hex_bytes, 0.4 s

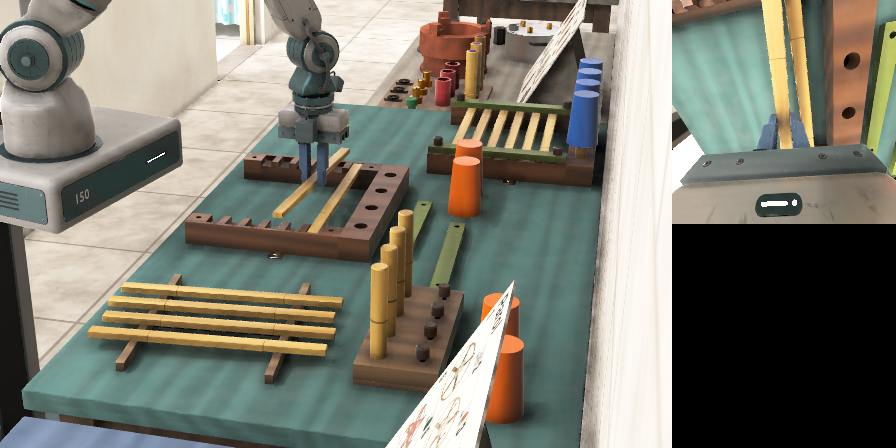R -38 685 1792, 0 100 0, 94 0 -33, 17. Base. Camera 1542, 0 40 92, 100 0 0

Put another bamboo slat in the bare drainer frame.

8C48048EF80E7F5720FFF800800800
